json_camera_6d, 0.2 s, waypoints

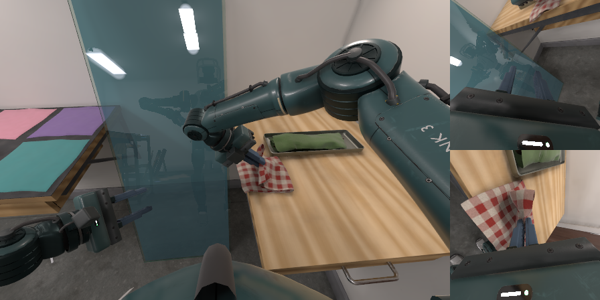R 99 34 508, 78 45 44, 63 -60 -50, 5. L -201 124 432, 56 -16 81, 30 95 -2, 37. Base. Head -2 42. Camera 1251, 0 -74 -67
{"right": {"position": [0.099, 0.034, 0.508], "rotation": [-0.036, -0.663, 0.747, 0.628, -0.597, -0.500], "gripper": 0.005}, "left": {"position": [-0.201, 0.124, 0.432], "rotation": [0.770, -0.255, -0.585, 0.299, 0.954, -0.024], "gripper": 0.037}, "base": [0.000, 0.000, 0.000], "head": [-0.037, 0.731]}

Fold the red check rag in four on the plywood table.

{"right": {"position": [0.094, 0.038, 0.511], "rotation": [-0.034, -0.663, 0.748, 0.594, -0.615, -0.518], "gripper": 0.005}, "left": {"position": [-0.201, 0.125, 0.432], "rotation": [0.769, -0.255, -0.585, 0.299, 0.954, -0.024], "gripper": 0.037}, "base": [0.000, 0.000, 0.000], "head": [-0.037, 0.731]}
